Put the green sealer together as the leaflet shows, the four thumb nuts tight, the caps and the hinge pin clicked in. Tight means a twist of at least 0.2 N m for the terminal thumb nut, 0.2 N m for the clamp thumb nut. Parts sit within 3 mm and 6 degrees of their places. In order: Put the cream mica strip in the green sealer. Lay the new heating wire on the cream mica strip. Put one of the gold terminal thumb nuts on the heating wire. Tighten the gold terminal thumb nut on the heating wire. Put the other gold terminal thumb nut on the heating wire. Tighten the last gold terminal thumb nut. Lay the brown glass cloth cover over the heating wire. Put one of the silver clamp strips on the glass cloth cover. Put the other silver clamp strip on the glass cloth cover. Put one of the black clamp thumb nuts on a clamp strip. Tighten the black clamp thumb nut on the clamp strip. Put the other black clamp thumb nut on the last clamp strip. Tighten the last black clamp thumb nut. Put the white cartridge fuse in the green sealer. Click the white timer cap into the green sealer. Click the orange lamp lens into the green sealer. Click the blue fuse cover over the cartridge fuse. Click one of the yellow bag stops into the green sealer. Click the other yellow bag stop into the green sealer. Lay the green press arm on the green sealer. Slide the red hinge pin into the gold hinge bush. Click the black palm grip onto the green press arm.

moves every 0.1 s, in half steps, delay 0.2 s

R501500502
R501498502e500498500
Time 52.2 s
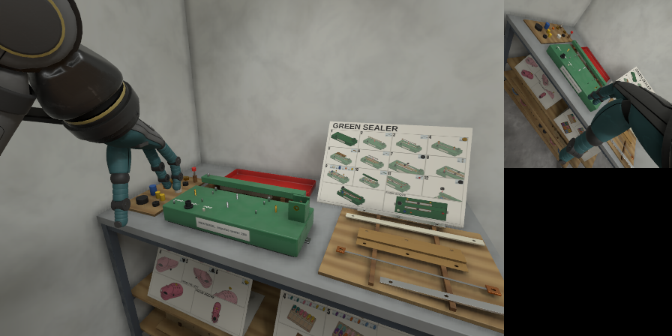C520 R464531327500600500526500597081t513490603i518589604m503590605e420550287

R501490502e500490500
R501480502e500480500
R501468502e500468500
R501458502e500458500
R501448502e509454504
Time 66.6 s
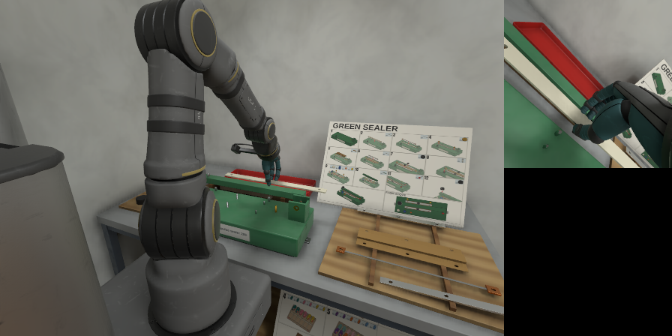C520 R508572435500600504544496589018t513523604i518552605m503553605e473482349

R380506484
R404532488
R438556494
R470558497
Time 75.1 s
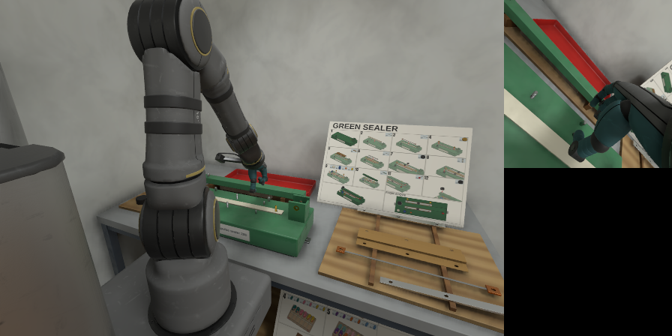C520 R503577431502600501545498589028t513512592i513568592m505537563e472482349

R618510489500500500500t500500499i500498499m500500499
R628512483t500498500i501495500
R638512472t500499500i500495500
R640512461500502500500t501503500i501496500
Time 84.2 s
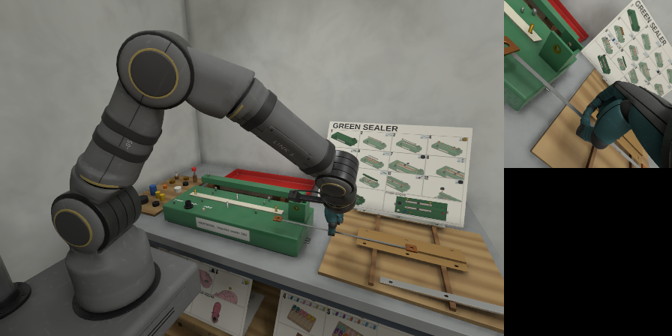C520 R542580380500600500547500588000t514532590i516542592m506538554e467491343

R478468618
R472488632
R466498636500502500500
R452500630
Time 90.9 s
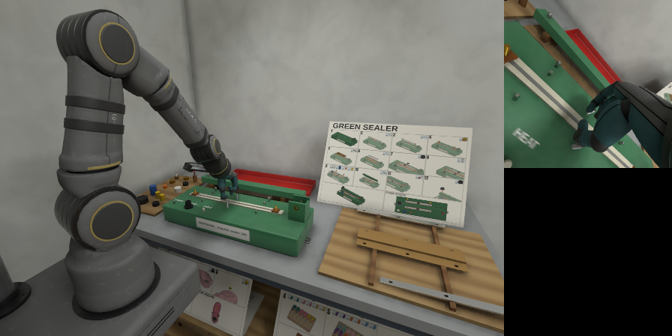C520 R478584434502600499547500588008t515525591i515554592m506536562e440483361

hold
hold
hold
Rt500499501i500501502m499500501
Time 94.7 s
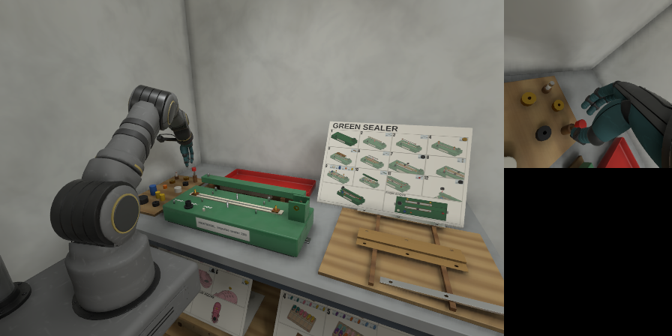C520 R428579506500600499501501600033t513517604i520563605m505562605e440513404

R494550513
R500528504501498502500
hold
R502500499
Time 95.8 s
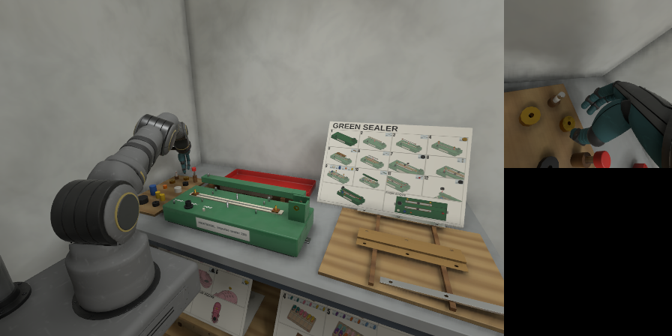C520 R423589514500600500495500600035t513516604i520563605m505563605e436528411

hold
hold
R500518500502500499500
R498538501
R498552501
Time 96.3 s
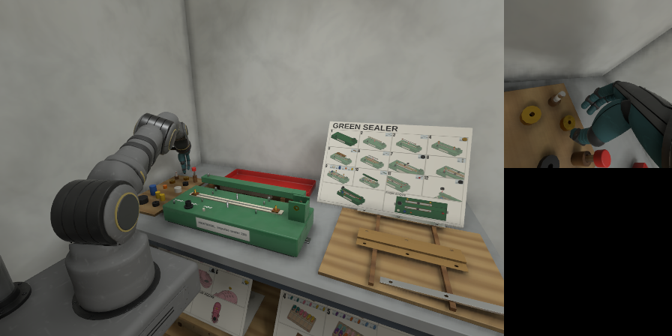C520 R423589514500600500495500600035t513516604i520563605m505563605e437528411

R498550501
R500532500
hold
hold
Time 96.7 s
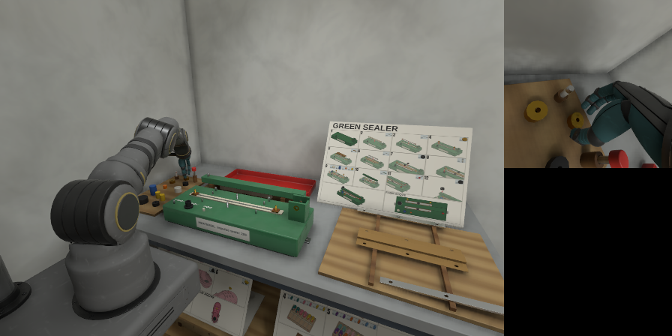C520 R423596514500600500495500600035t513516604i520563605m505563605e436531412

R502500499
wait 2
Rt500505500i500496500m500495500
hold
Ri500496500
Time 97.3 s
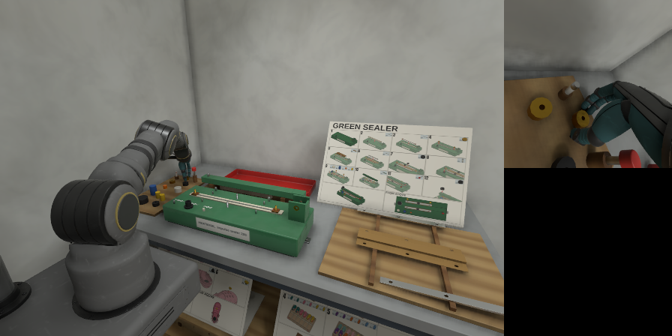C520 R422598514500600500495500600035t513516604i520563605m505563605e436532412

Rt500504500i500496500m500495500
Rt500503500i500496500m500495500
Rt500503500i500496500
Rt500504500i500496500m500495500
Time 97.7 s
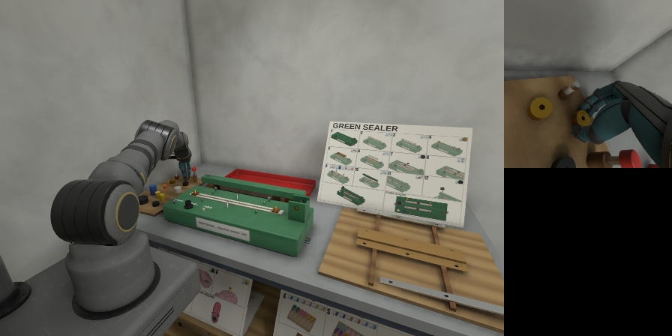C520 R422598514500600500495500600025t513521604i520558605m505557605e436532412

Rt500499500i500495500m500495500
Rt500503499i500499499m500499499
Rt500507498i499498499m500498498
Rt501513497i499498499m500498498
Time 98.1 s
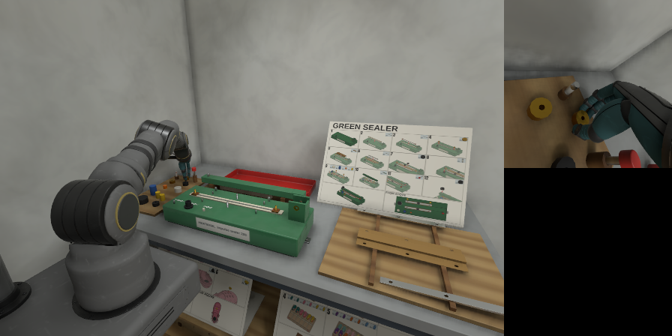C520 R422598514500600500495500600019t513522605i520555606m505553606e436532412

Rt501511497i499496499
R502482496i499495499m500496499
R504454495500498500500t501509498i499494499m500495499
R512434477500486500500m500495498
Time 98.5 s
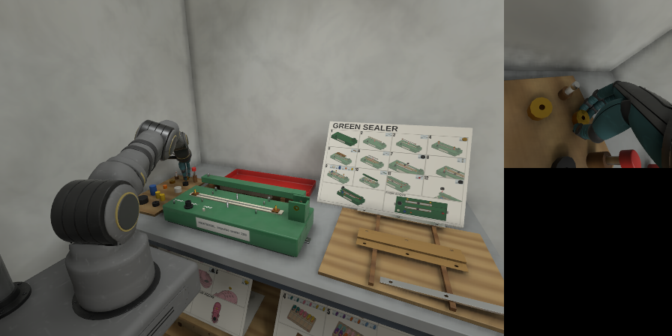C520 R422598514500600500495500600018t513524604i520555605m505553605e436532412

R526434442498466501500e572416461
R537444407498446501500e607406442
R546454383500432500500e628418426
R545462374500426500500e630444418
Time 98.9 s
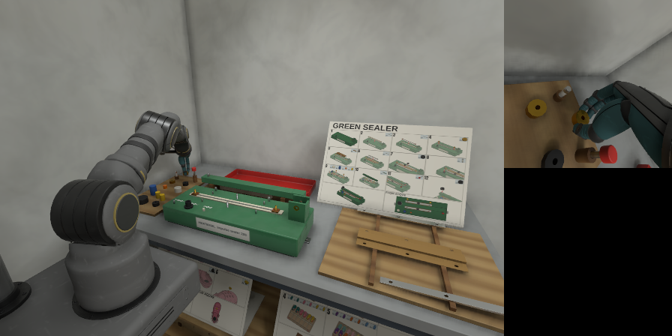C520 R424591511500600500489500599017t513524604i520555605m505553605e440524410

R548466370500424500500
R549466372498422501500
R550464374498422501500
R550466374498422501500
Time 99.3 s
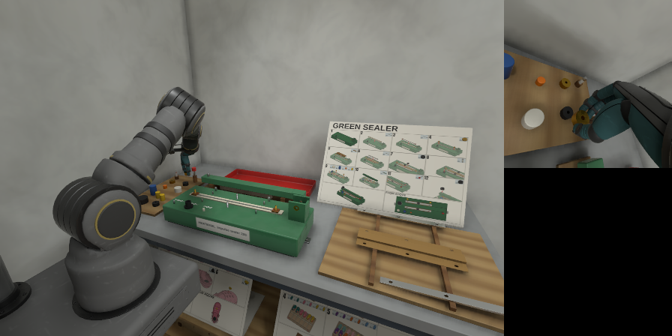C520 R431584492501600500452500588017t513524604i520554605m506552605e460513397

R549466372498422501500
R550468371498422501500
R550468371497422502500
R545482386497432502500
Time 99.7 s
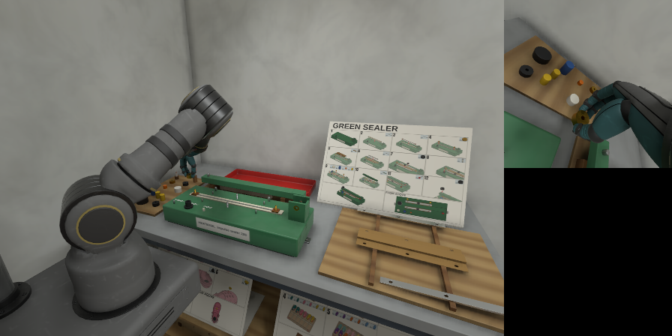C520 R439579471501600501420500559017t513524604i520554605m506552605e475512383

R536504413497446502500
R522518444498466501500
R511518472498482501500
hold
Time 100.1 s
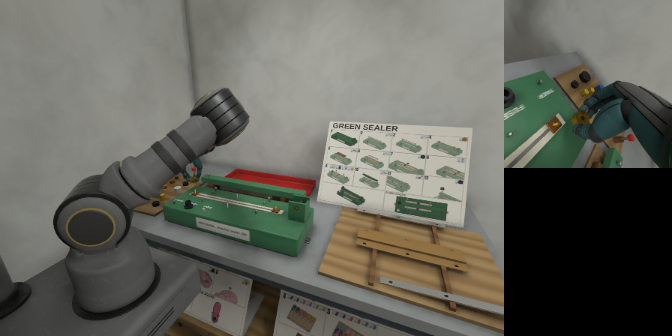C520 R446576452500600501403500524017t513524604i520554605m506552605e483513372

hold
hold
hold
hold
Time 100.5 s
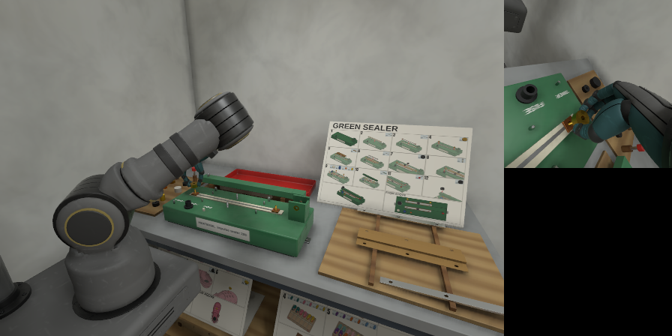C520 R447578448500600500401500516017t513524604i520554605m506552605e484515371

hold
R500500500
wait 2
R503504501
R503508501
R503512501
R503512501m499497499
R500510500
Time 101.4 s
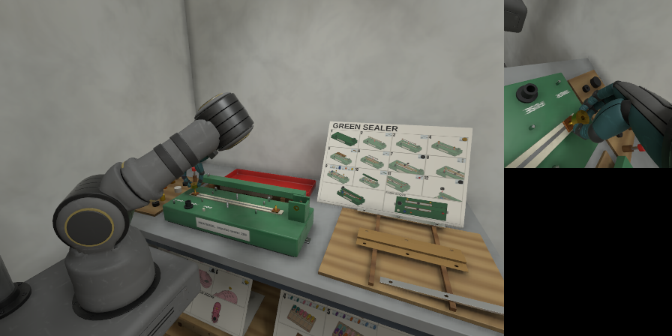C520 R447579449500600500401500516017t513524604i520554605m506552605e484515372

R500510500
R500510500
R500508500
R500506500
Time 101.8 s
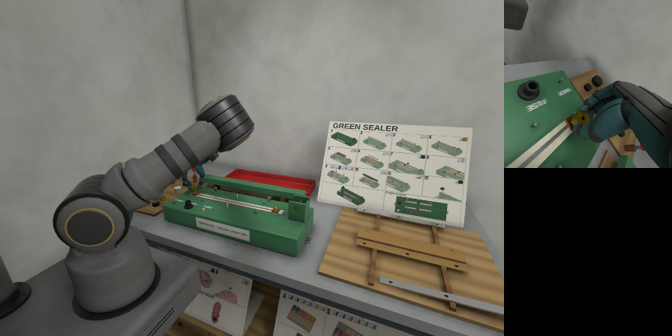C520 R447581449500600500401500516017t513524604i520555606m505553605e485516372

hold
hold
hold
R502502499
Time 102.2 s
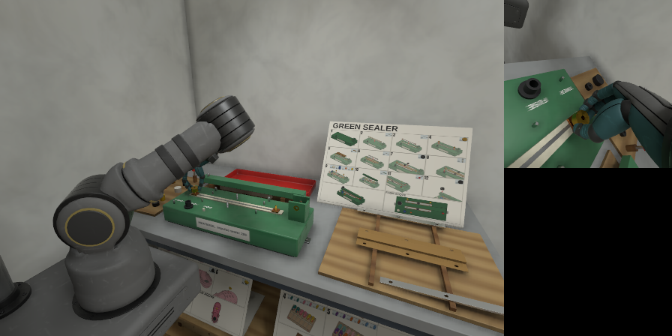C520 R447582449500600500401500516017t513524604i520555606m505552605e485516372

R502504499
R502506499500502500500
R500506500500506500500
R500504500500514500500
R502502499500528500500
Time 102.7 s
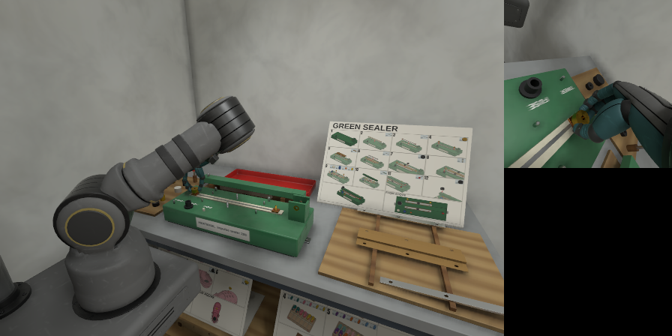C520 R447583448500600500401500517017t513524604i520555606m505552605e485516372

R502502499500550500500
R502502499500572500500
R502502499500588500500
R502502499500594500500
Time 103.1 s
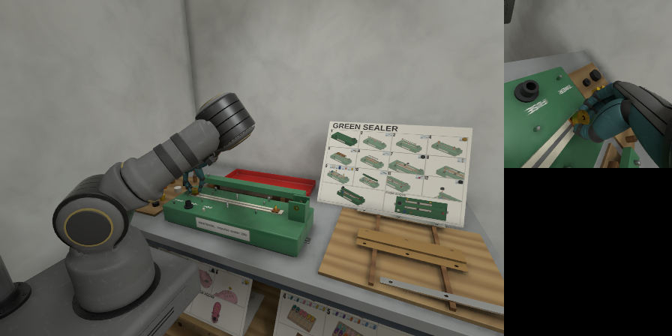C520 R447583449500600500405500530017t512524604i520554605m505552605e485514369

R500502500500596500500
R500500500501592502500
R502500499503566501500
hold
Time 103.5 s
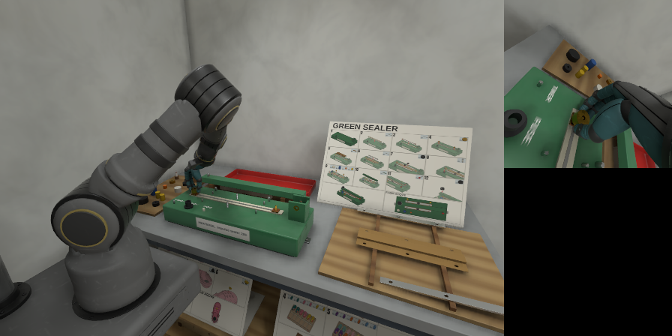C520 R447583448500600500431501573017t512524604i520554605m505552605e478502362

hold
hold
hold
R500502500500498500500t503507498i500496498m500498499
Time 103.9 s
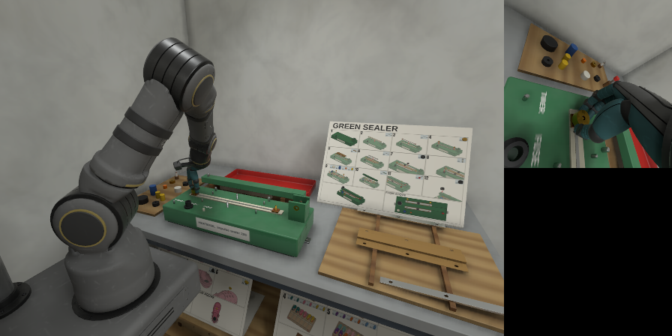C520 R448583448500600501455499589017t511524604i520554605m505552605e470494360

R500502500498490501500t501502500i500498500m500499500
R498502501498464501500t500499500i500501500m500501500
R498500501497434499500t500499500m500501500
R500500500500412500500t500498500i500502500m500502500
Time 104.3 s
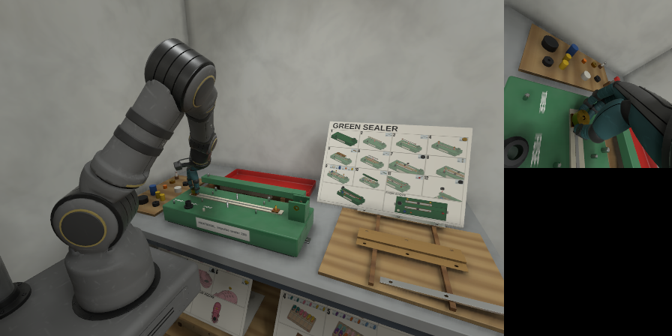C520 R448583448500600500453500588018t512523604i520555606m504553605e470495360

R503500501500406500500t500498500i500503500m500503500
R503500501501430502500t500496500i500504500m500504500
hold
Rt500498500i500503500m500503500
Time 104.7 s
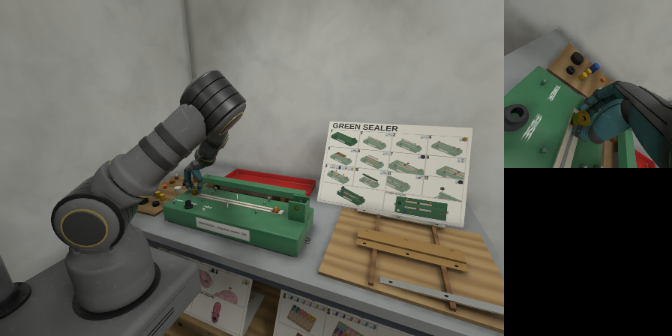C520 R447583448500600500418500557023t512521604i520557606m504556605e481506363

Ri500501500
Rt501500500m501502500
hold
R498500501
R495498503501500502500
R485498498
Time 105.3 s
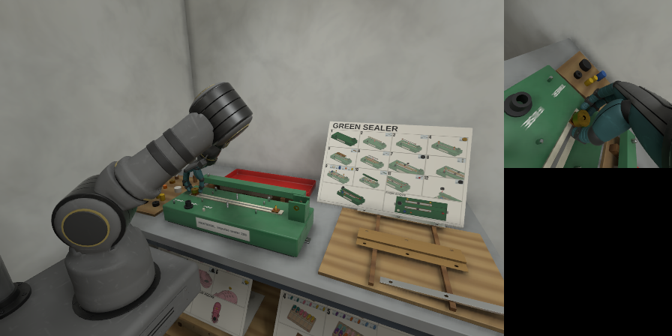C520 R447583448500600500412500548029t512518604i520560606m505560605e484511366

R472498489
R462498488501500502500
R455498499
R460498519t501504500
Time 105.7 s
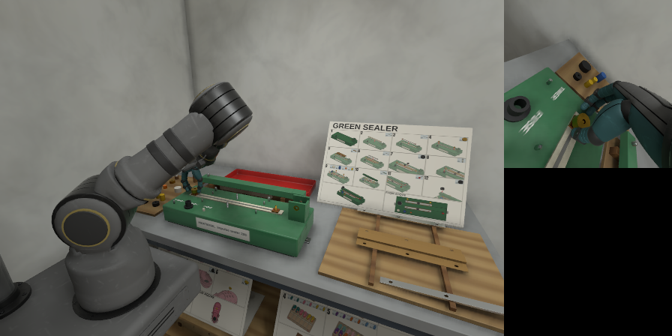C520 R445583448499600500412499548031t512517605i520560606m505560605e484510365

R472500538t500506500
R494500548t498507499
R519500547t496507499
R539502530t494503499
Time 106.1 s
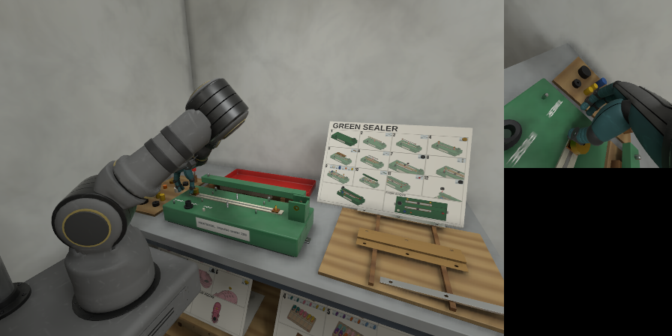C520 R439583449498600501412498548033t516515605i520560606m505560605e482509368

R551502507t494499500e516518492
R542500481t497497500e519510474
R528500462t499495501
R505500455t501496501
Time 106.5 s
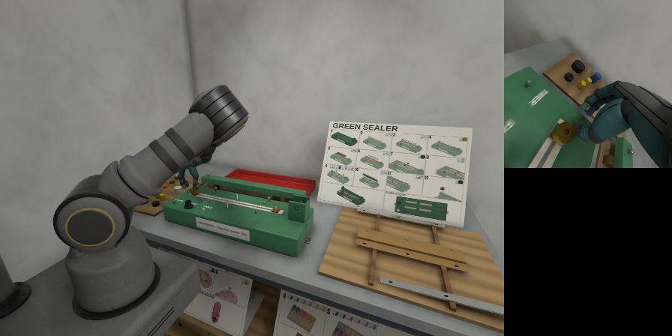C520 R443583455498600501412498548024t512524603i520560606m505560605e483512372

R481500458t503496501
R463500473t505498500
R453498496t506501500
R458500519t506504500
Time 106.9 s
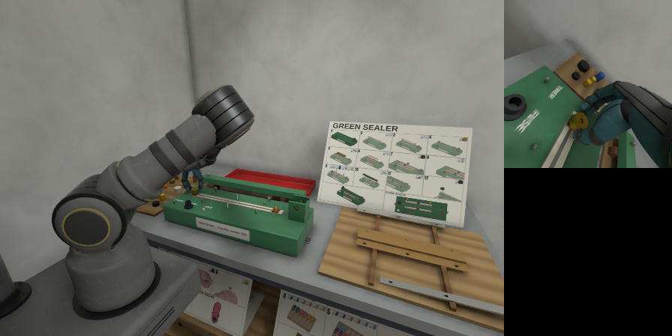C520 R446583449499600501412498548031t508517605i520560606m505560605e484511366

R472500538t503507500
R495500545t500509499
R518500545t497508499
R538500531t494505499
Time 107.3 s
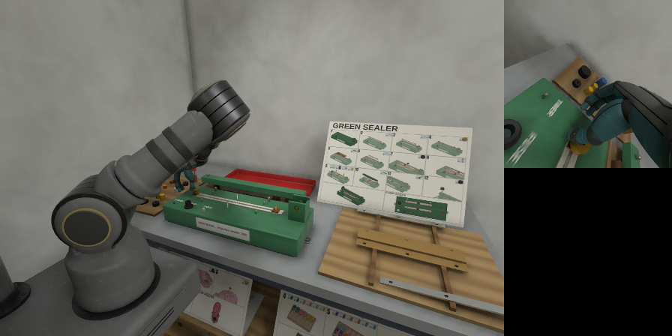C520 R439583449498600501412498548034t517514605i520560606m505560605e483510368

R550500509t492500500
R544500485t493496501
R531502462t495493501
R507502454t498491501
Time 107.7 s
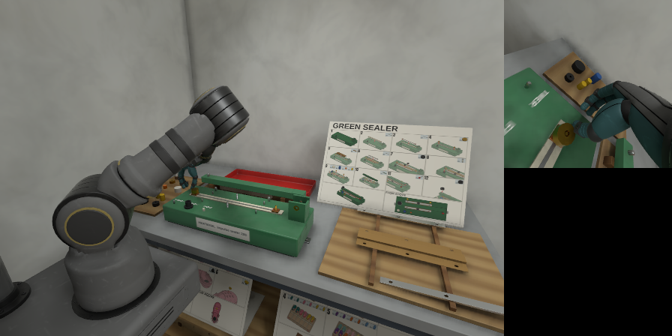C520 R443583455498600501412498548021t515527603i520560606m505560605e483512372

R483500457t501492501
R464500472t504495501
R452498494t506499501
R457500517t507503501
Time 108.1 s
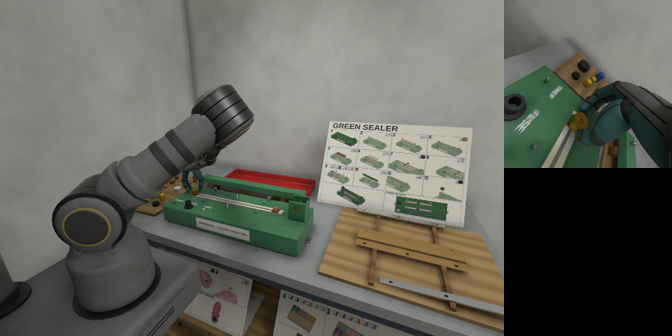C520 R446583449498600501412498548031t506517604i520560606m505560605e484511366

R469500538t506507500
R494500548t502510499
R519500547t498510499
R539500533t494507499
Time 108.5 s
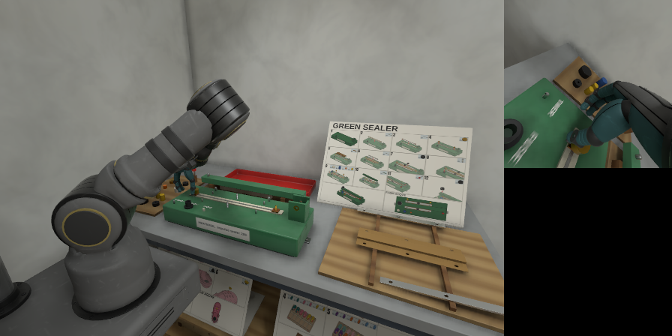C520 R439583449498600500412498548037t516511605i520560606m505560605e482509368

R550500509t492502500
R546502484t492497500
R532502464t494493501
R508502455t497490501
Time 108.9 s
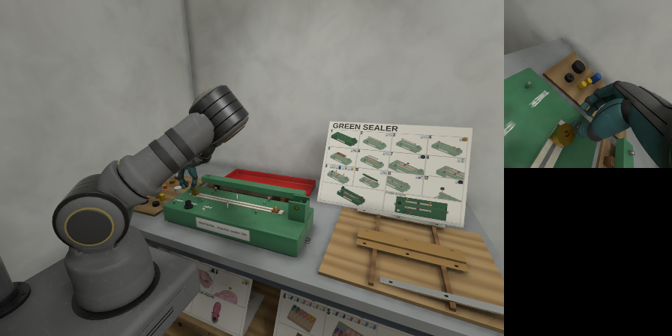C520 R442583455498600501412498548021t516527603i520560606m505560605e483512372

R483500457t501490502
R463500471t505493501
R454500493t507498501
R457500517t508502501
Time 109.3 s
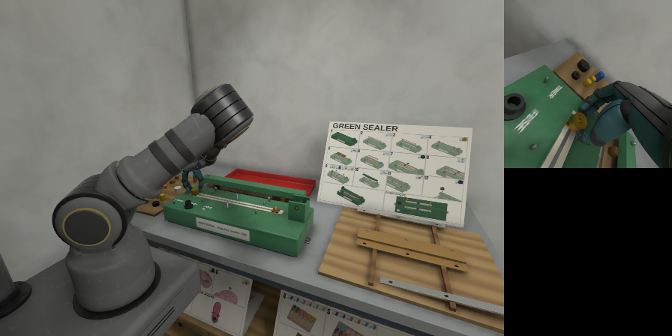C520 R446584449499600501412498548030t505517604i520560606m505560605e484511366

R469500538t506506500
R491498547t502509500
R517498548t498511499
R539498533t494509499
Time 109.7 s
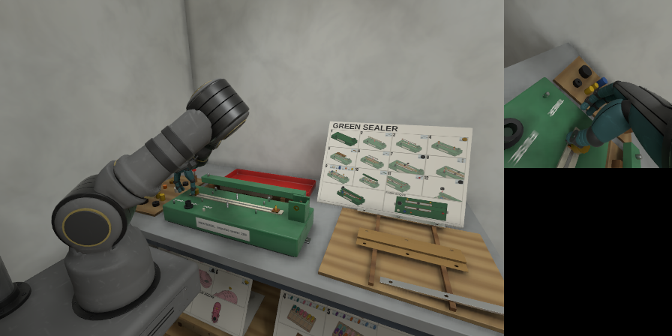C520 R439584449499600501412498548038t517510605i520560606m505560605e482509368

R551500511t492503499
R548502483t492498500
R537502461499500498500t493494501
R524502455498500497500t496490502
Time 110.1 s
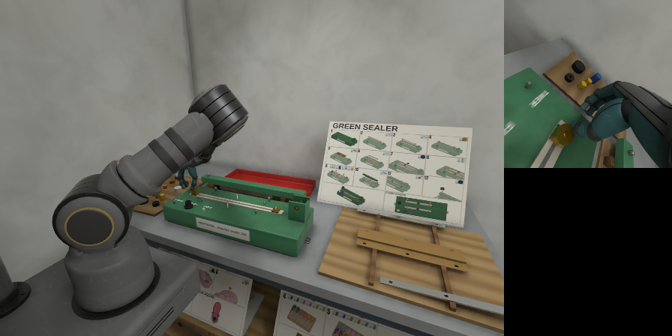C520 R442583455498600501412498548021t517527603i520560606m505560605e482512372

R511502468t500489502
Rt503492501
Rt503498500
Rt503501500
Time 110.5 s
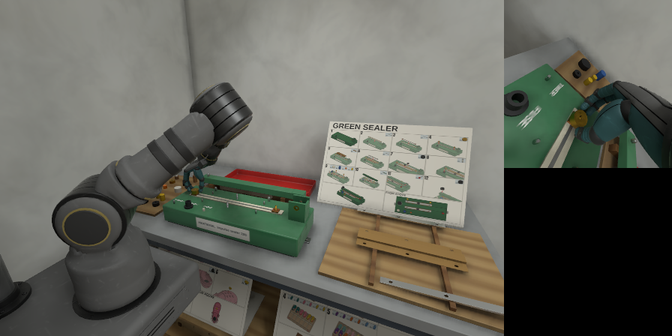C520 R447584449500600500412500548028t509520604i520560606m505560605e484510366

hold
R502498499500494500500
R502498499500462500500
R500498500500424500500
R501500502500394500500
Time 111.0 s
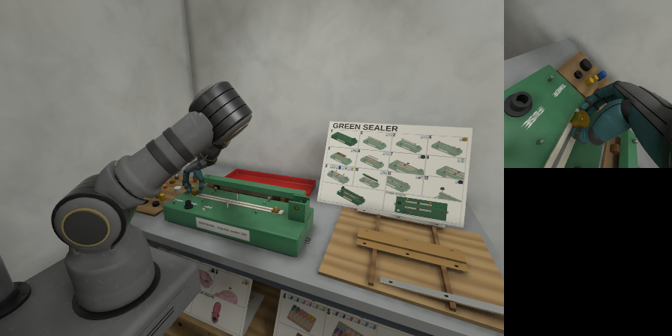C520 R447584448500600500412500548030t512518604i520560606m505560605e484510366

R501500502500382500500e492572591
R502500499500378500500
R500500500500384500500
R500500500499416498500
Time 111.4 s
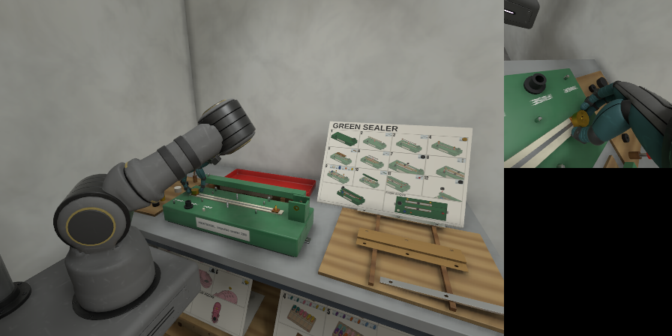C520 R447583448500600500400500500029t512519604i520560606m505560605e485519376

R500500500499454498500
hold
hold
hold
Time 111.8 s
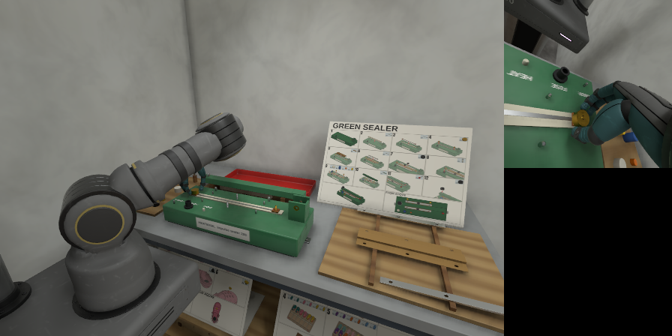C520 R447584449500600500413500450029t512519604i520560606m505560605e480526388

Rt500502500i500496500m500498500
R500500500500502500500t500505500i500494500m500495500
Ri500494500
R500500500500504500500t500504500i500494500m500495500
R502498499500506500500t500504500i500499499m500495500
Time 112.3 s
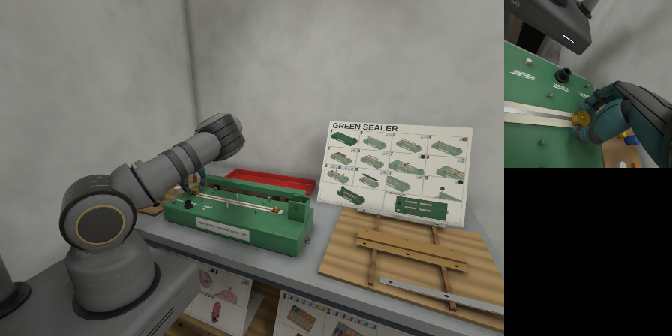C520 R447584448500600500414500449025t512520604i520557606m505558605e480526388

R502498499500510500500t500499500m500495500
R502500499500522500500t501503499i499495499m500499499
R502500499500542500500t501511497i499491498m500496498
R503500501500574500500t502518494i498489497m499493496
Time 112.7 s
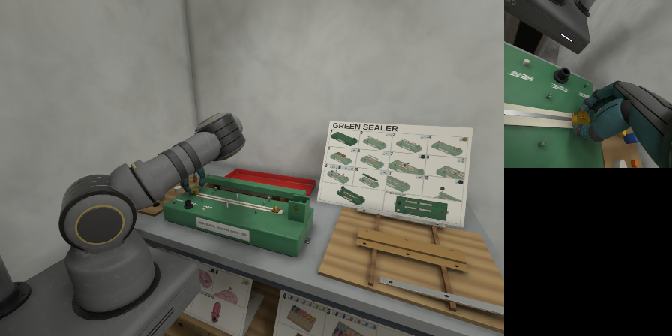C520 R447584448500600500413500451020t512523605i520555605m505554606e480525387

R503498501500606500500t503522493i498488496m499491496
R503498501501628502500e527442399
R502498499501638502500t504520493i498487496
R500498500501642502500
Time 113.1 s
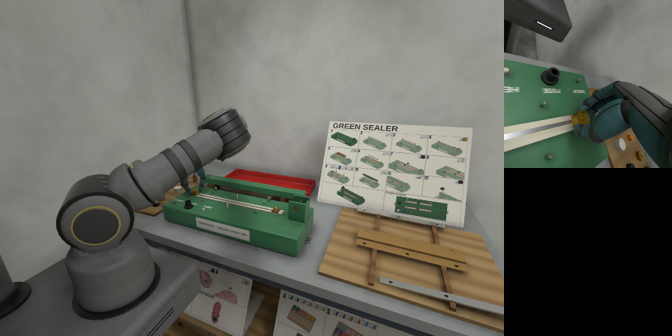C520 R447584448501600500401501484016t511524604i520554605m505553604e484521380

R500498500501642502500
R500500500501642502500
R499500498501636502500
R499500498500612500500
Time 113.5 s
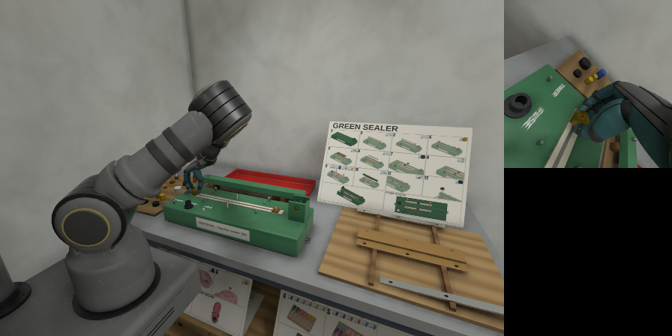C520 R447584449501600500419501559016t511524604i520553605m505552604e482507364

R500500500502584499500
R500500500502562499500
R500500500500552500500
R500500500500550500500
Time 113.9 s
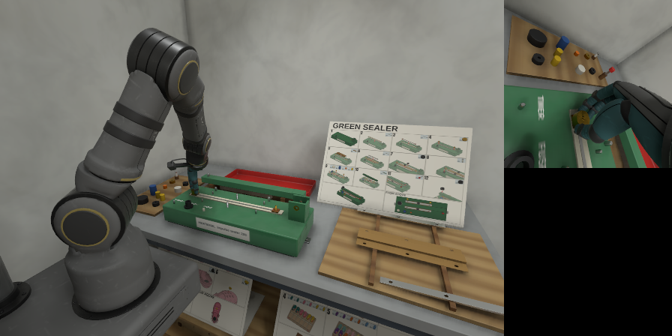C520 R447584448500600499474501596016t510524604i520552605m505552604e461489362

R500500500500546500500
R500498500500540500500t506521492
R500500500500534500500
R500498500500532500500
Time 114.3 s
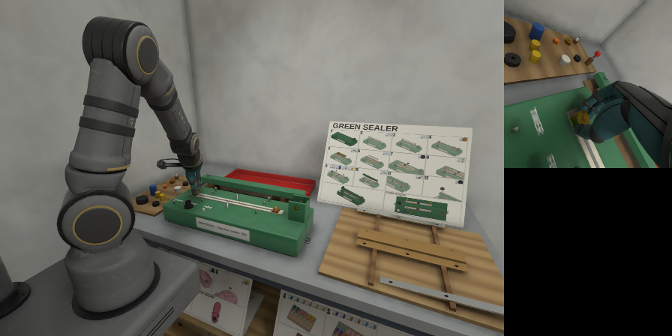C520 R447584448500600500503500600016t511524604i520553605m505552604e446484364

R500498500499530498500e449498505
R498498501499528498500
R500498500499528498500
R499498503499528498500
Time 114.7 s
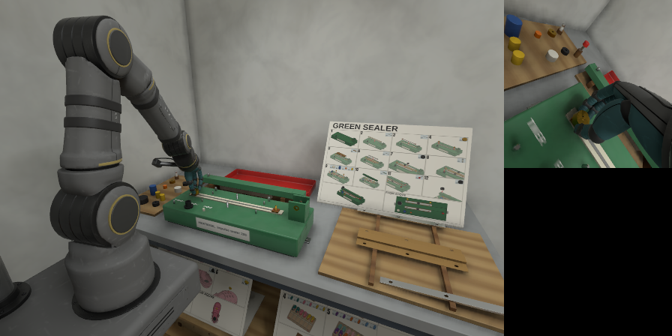C520 R447584448499600500522500597016t511524604i520553606m505552604e435483366

R499498503499530498500
R499500503499534498500
R499500503499560498500e471506513
R501498502499594498500
